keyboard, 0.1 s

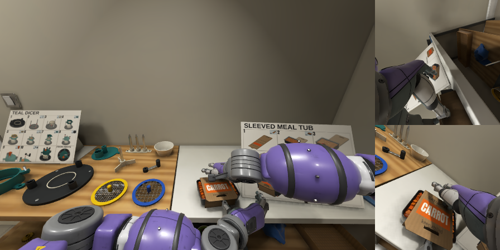R 119 389 371, 0 100 6, -8 -6 100, 3, tips 65 96 80, 27 144 97, 5 84 111, -13 78 106. L 179 391 310, 9 34 94, -100 7 7, 96, tips 15 7 123, 21 -106 124, 4 -106 125, -13 -107 122. Base. Camera 1317, 0 34 94, 100 0 0

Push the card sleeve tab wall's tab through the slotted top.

R> s8 L> f1
